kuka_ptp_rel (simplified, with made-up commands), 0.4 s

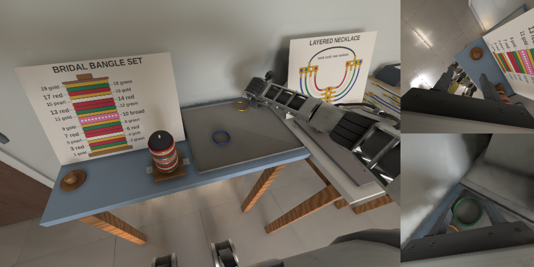R joints 58 39 -67 66 -157 67 78, 640 -391 21, 53 -47 -71, -66 -75 0, 73. L joints 127 78 -111 115 -77 100 -98, 357 354 227, 0 0 -100, 70 -71 0, 60. Torso joints 381. Base. Head -11 48. Camera 117 -16 452, 65 -13 -75, -20 -98 0

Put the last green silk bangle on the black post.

R: PTP_REL {A1 0.19, A2 -0.02, A3 0.07, A4 -0.11, A5 0.13, A6 0.06, A7 -0.22}
R: GRIP(62.2)
